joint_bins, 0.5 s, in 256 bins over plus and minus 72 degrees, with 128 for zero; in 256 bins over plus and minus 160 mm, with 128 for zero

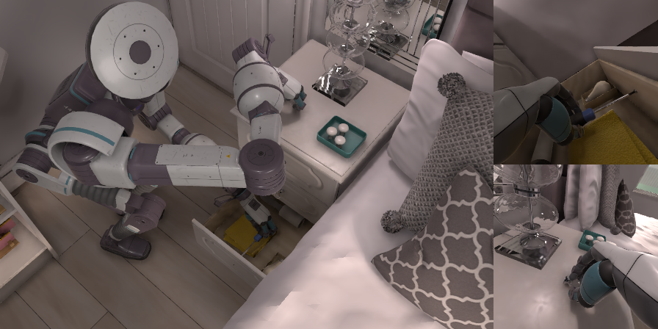R joints 141 -1 -91 112 58 -105 142, 636 281 693, 13 27 -95, 89 -45 -1, 16, tips 22 40 153, 34 74 154, 9 78 154. L joints 31 17 -27 110 0 -37 9, 590 22 192, 23 -12 -97, -88 41 -26, 25, tips 21 -34 153, 33 -78 154, 9 -80 154. Torso joints 86. Base. Camera 793 -896 2018, -15 55 -82, 97 23 -3

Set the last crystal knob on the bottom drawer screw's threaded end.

135 129 128 129 135 130 129 2 128 128 128 128 128 128 128 128 128 128 128 128 128 128 128 128 22 128 128 128 128 128 128 128 128 128 128 128 128 128
